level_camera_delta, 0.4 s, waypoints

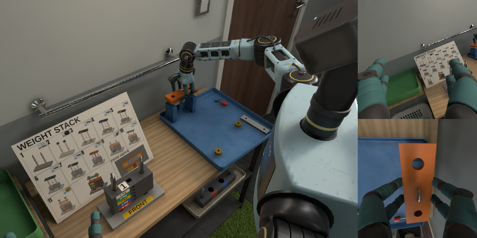R 35 733 1017, -9 99 10, -63 -14 76, 46, tips 19 -30 130, 19 32 131, -19 32 131, -19 -30 131. L -194 454 210, -51 7 86, 83 32 47, 112, tips 19 66 131, 19 -66 131, -19 -66 131, -19 66 131. Base. Camera 871, 2 66 75, 100 -3 0

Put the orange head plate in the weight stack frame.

R483470356500500500485t500526491i500460483m500460483r500539483 L501500499500500500500 B500500500
